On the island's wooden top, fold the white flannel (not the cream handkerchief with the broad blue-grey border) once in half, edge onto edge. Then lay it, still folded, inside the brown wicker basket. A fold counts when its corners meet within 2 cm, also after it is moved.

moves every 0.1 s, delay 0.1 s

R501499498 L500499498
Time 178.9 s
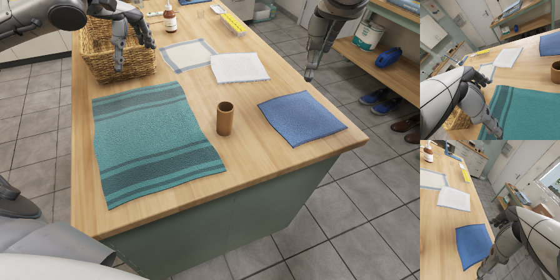C550 R558567360500600500540500592104t509490633i525612635m507613635r489613631e620523287 L458575379500600500460500408104t509510633i525388635m507387635r489387631e375555313

L501499500
L502502504499498498500
R500499499 L506506511497496496500
L511513520495493494500
L517518529494491492500e522520524
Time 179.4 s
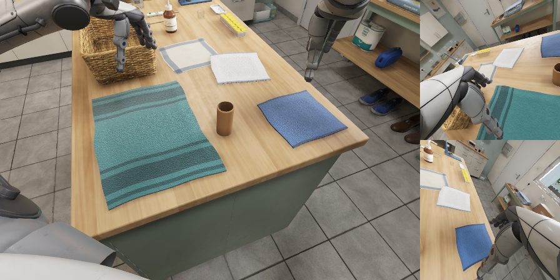C550 R558567360500600500540500592104t509490633i525612635m507613635r489613631e620523287 L459577381503600498462499407104t509510633i525388635m507387635r489387631e376557315

L525525534492489491500e527521528
L534530538491488492500e536521534
R501499498 L545535540491487493500e547523539
L556537540491488495500e555518541
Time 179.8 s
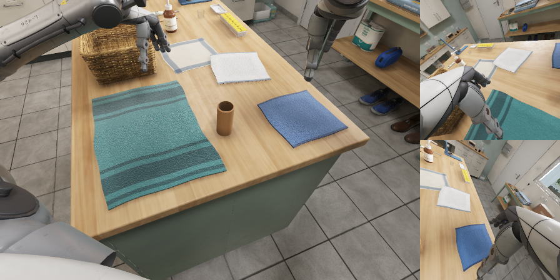C551 R558567360500600500540500592104t509490633i525612635m507613635r489613631e620523287 L469586395515598487475491403104t509510633i525388635m507387635r489387631e387564326

L565538538493488498500e564511543
L570534535495489502500e570502541
L573528531499489505500e575494538
L572519527503490508500e578486533
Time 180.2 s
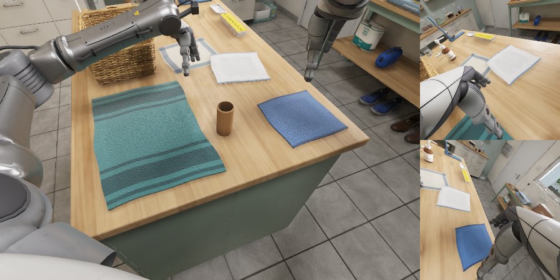C551 R558567360500600500540500592104t509490633i525612635m507613635r489613631e619523287 L493602410520595478491479403104t509510633i525388635m507387635r489387631e411569342

L566509524507491509500e575481526
L559499522510491510500e573478519
L550491521512492510500e566474512
L542485518513494509500e558474507
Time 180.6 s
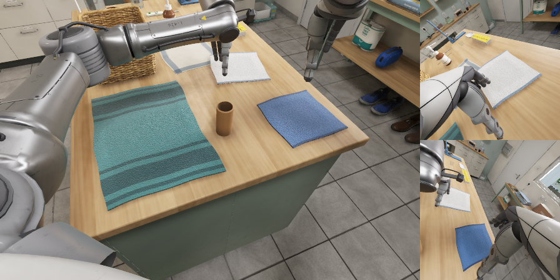C551 R557567360500600500540500592104t509490633i525612635m507613635r489613631e619523287 L519607422511598485506484401104t509510633i525388635m507387635r489387631e440561353

L533481515513495507500e548478503
L524482511511496505500e538484501
L515485507508497503500e525488499
L507492503
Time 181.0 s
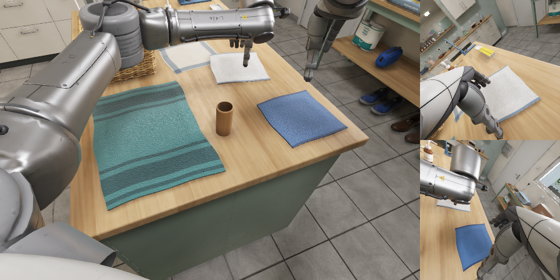C551 R557567360500600500540500592104t509490633i525612635m507613635r489613631e619523287 L533601429501600501514501401104t509510633i525388635m507387635r489387631e459551356

L502496501502500500500
hold
hold
L500499498
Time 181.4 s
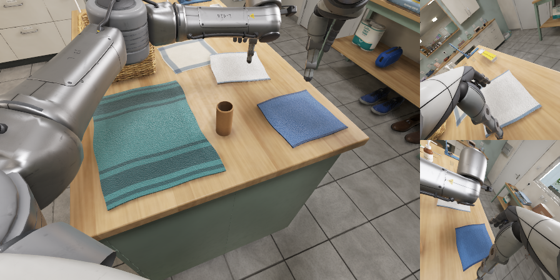C551 R557566360500600500540500592104t509490633i525612635m507613635r489613631e619523287 L535599431499600505515505401104t509510633i525388635m507387635r489387631e461549356

hold
hold
L499498497
hold
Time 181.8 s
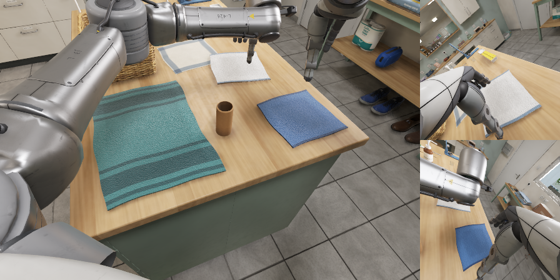C551 R557567360500600500540500592104t509490633i525612635m507613635r489613631e619523287 L535599431499600505515505401104t509510633i525388635m507387635r489387631e461549355

L500498497
hold
hold
L500503498t500499500i500501500m500501500r500501500
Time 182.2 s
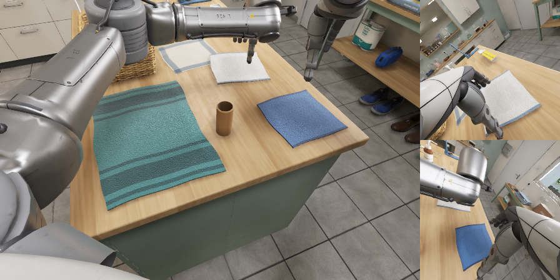C551 R557567360500600500540500592104t509490633i525612635m507613635r489613631e619523287 L535599430499600505515505401104t509510633i525388635m507387635r489387631e461549356

L500507498t501496501i500504501m500505500r500505500
L499511498t501493500i500507500m500508500r500508500
L499511499t501491500i500509500m500510500r500510500
L500512498t502490500i500510500m500510500r500510500
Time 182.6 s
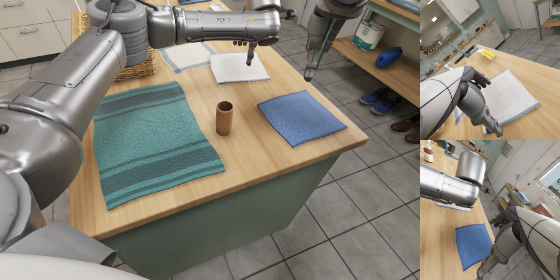C551 R557567360500600500540500592104t509490633i525612635m507613635r489613631e619523287 L535601430499600505515505401100t509507634i525391636m506391635r489390631e461551356

L500512498t502490500i500510500m500510500r500510500
L500512498t502490500i500510500m500510500r500510500
L500512498t502489500i500510500m500511500r500510500
L500512498t500494500i500502500m500502500r500505500
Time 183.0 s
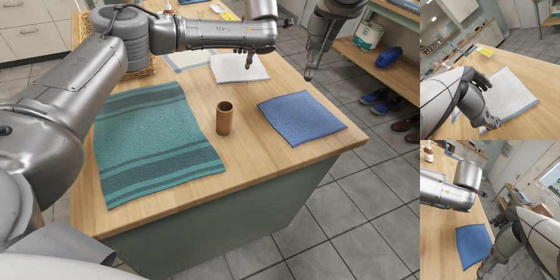C551 R557567360500600500540500592104t509490633i525612635m507613635r489613631e619523287 L535607430499600505515505401071t512492634i525406636m506406635r489405631e461554355

L499512498t501481498i499510499m500505499r500504500
L499512498t500499500i500502500m500502500
L499512498t500494500i500505500m500504500
L500512498t499507501i501498501m500501501
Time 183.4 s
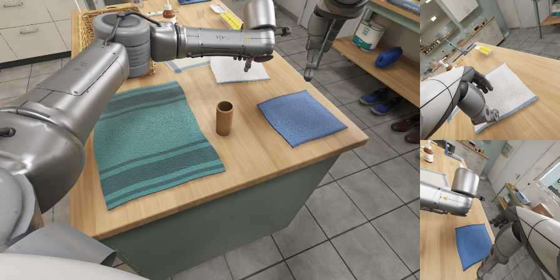C551 R557567360500600500540500592104t509490633i525612635m507613635r489613631e619523287 L535613430499600505515505401048t514478633i524415635m506413635r489412631e461557355

L500512498i500499500
L500512498e506506499
L500512498
L500511498
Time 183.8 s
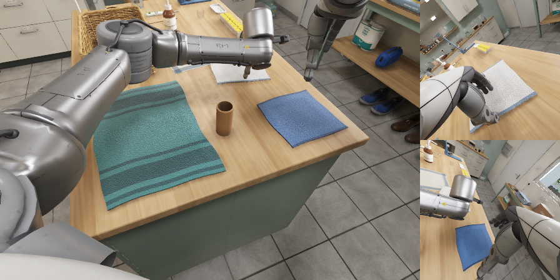C551 R557567360500600500540500592104t509490633i525612635m507613635r489613631e619523287 L534618430499600505515505401054t513484634i525414636m506413636r489413631e461560355

L500511498
L500510499
L500509499
L499507499
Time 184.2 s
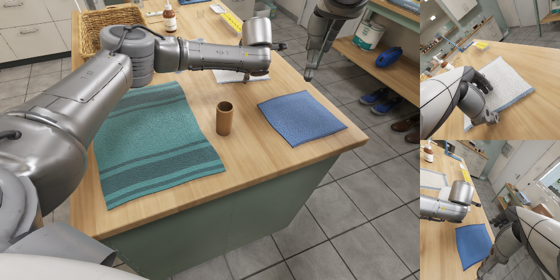C551 R557567360500600500540500592104t509490633i525612635m507613635r489613631e619523287 L535623430499600505515505401055t513485634i524414635m506414636r489413631e462563354

L499507499m500499500
L499508499
hold
Li501499500m500499500
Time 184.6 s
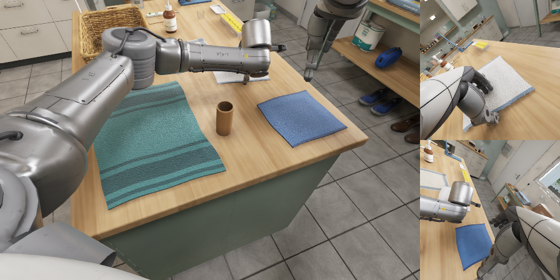C550 R557567360500600500540500592104t509490633i525612635m507613635r489613631e619523288 L535624430500600505515505401055t513485634i524414635m506414635r489413631e463564355

hold
L499507499t500498500i500501500m500502500r500502500
L499504499t501495500i500505500m500505500r500505500
L499501500r500505500
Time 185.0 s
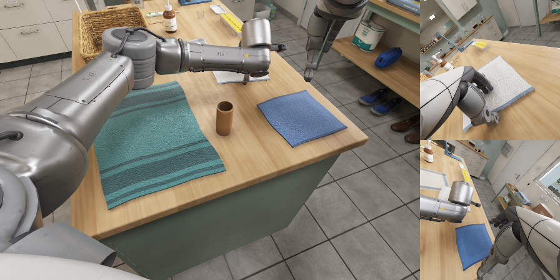C550 R558567360500600500540500592104t509490633i525612635m507613635r489613631e619523288 L535624430500600504515504401055t513485634i525414635m506414635r489413631e463564355

L499500500i500505500m500505500r500505500
L499500500t501495500i500505500m500505500r500505500
L499500500i500505500m500505500r500505500
L499500500501500501500t501496500i500505500m500505500r500505500
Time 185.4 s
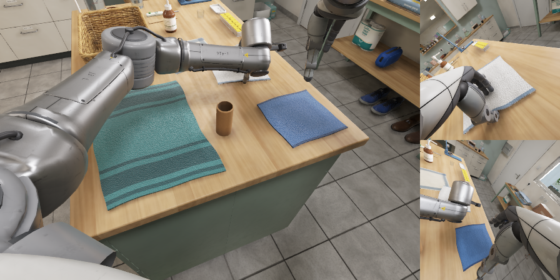C551 R557567360500600500540500592104t509490633i525612635m507613635r489613631e619523287 L535624430500600505515505401046t513481634i525419635m506419635r489420631e462563354

Lt501496500i500505500m500505500r500505500
L499500500501500500500t501496500i500505500m500505500r500505500
Lt501496500i500505500m500505500r500505500
L499500500t501496500i500505500m500505500r500505500
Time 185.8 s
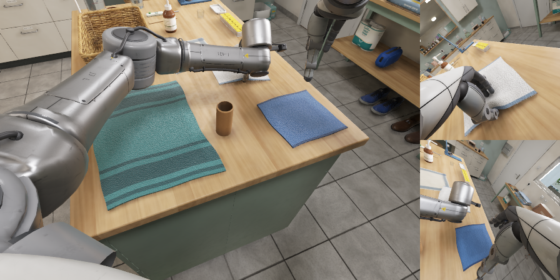C551 R557567360500600500540500592104t509490633i525612635m507613635r489613631e619523287 L534624431499600506515506401036t514477634i525425636m506425635r489426631e463563354

L499500500t501496500i500506500m500505500r500505500
L499500500t501496500i500506500m500505500r500505500
L499500500t501496500i500506500m500505500r500505500
Lt501496500i500506500m500505500r500505500
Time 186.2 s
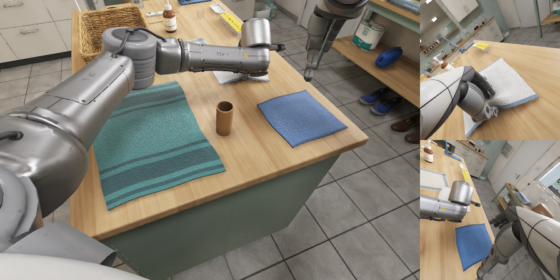C551 R557567360500600500540500592104t509490633i525612635m507613635r489613631e619523287 L534624432499600506515506401026t515473634i525431636m506430635r489433631e463563354

L500500499t501496501i500507500m500506500r500505500
L500500499500500500500t501496500i500507499m500506499r500505500
Lt501495500i500507499m500506499r500505500
Lt501494500i500506500m500505500r500505500
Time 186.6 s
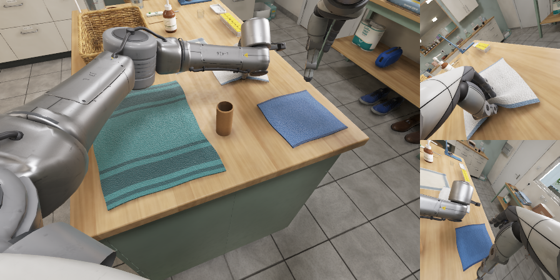C551 R557567360500600500540500592104t509490633i525612635m507613635r489613631e619523287 L534623432499600507515507401014t516468635i525438636m507437635r489439631e463563354

Lt501495500i500505500m500504500r500505500
Lt501494500i500506499m500505500r500506500
Lt501493500i500506499m500506500
Lt501492500m500506500
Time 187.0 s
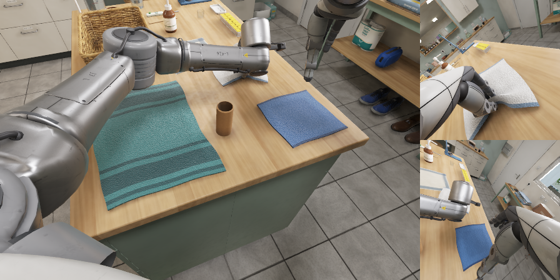C551 R557567360500600500540500592104t509490633i525612635m507613635r489613631e619523287 L534623432499600507515507401005t516464635i525444636m507442636r489446632e463563354

Lt501495499i499503499
Lt503476492i496512495m499508496
L499501497500501500500t505460482i494521490m498513493
L498500495500503500500t507451474i493526487m498516491
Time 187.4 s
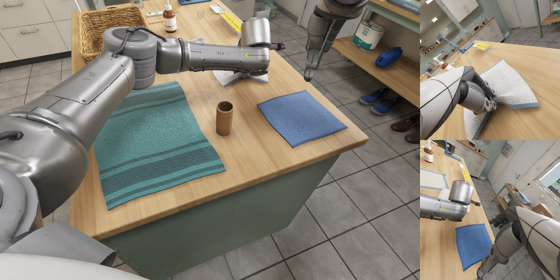C551 R557567360500600500540500592104t509490633i525612635m507613635r489613631e619523287 L534623432499600507515507401003t516463636i526445636m507444637r489448632e463563354

L494499490499506500500t507452474i493526486
L491497485498510500500t507453474e479496502
L489496480498513500500t507453474e472492502
L488496477498514500500t507453474
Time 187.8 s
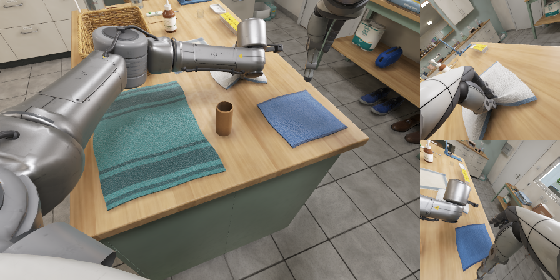C551 R557567360500600500540500592104t509490633i525612635m507613635r489613631e619523287 L532623429499600506507506400000t517461635i526446636m509444637r489448632e457562354

L487497476498513500500t507454474
L487498476497513500500t507454474
L487498476497512500500t507454474
L488498476497511500500t507454474
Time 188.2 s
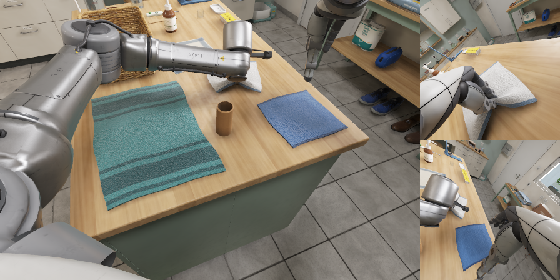C551 R557567360500600500540500592104t509490633i525612635m507613635r489613631e619523287 L528622421500600504491504401000t517460635i526446636m509444637r489448632e443560354

L488497476497510500500t507454474
L488498476497509501500t507454474
L489498478498508501500t507454474
L492499482498506500500t507454474e489494498
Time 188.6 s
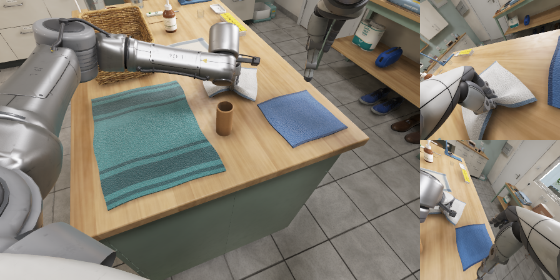C551 R557567360500600500540500592104t509490633i525612635m507613635r489613631e619523287 L523622410500600500474500403000t517460635i526446636m509444637r489448632e433558353

L494499488498504500500t507454474e494496499
Lt507454474e499498500
Lt507454474
Lt507454474
